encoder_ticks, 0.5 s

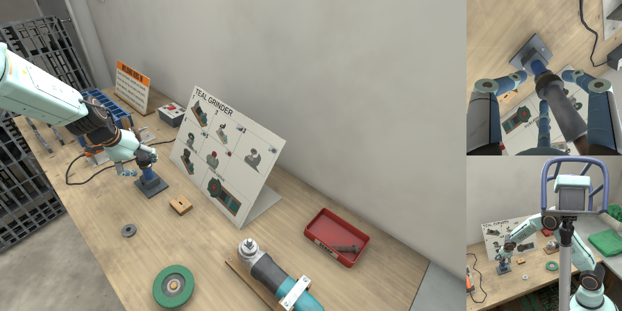R joints -38 30 100 -37 21 49, 483 346 126, 40 14 -90, 86 29 43, 65, tips 0 -40 146, 36 20 147, -35 20 146. Torso joints 249. Base. Camera 277 -270 664, 54 53 -66, 71 -70 1
1620,2393,3191,1631,2292,2606,65,0,-40,146,36,20,147,-35,20,146,249,0,0,2048

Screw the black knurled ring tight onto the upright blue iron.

1705,2390,3182,2209,2270,1650,65,0,-40,147,35,20,147,-36,20,146,249,0,0,2048
